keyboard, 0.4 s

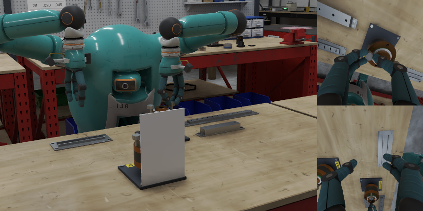R -245 294 1210, 0 100 -1, -45 1 89, 61, tips 0 -40 146, 12 38 147, -12 38 147. L 35 339 1344, 0 100 0, -70 0 -71, 10, tips 0 14 145, 12 -12 146, -12 -13 145. Base. Camera 1320, 0 26 97, 100 2 0

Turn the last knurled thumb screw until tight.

L> e6 x10
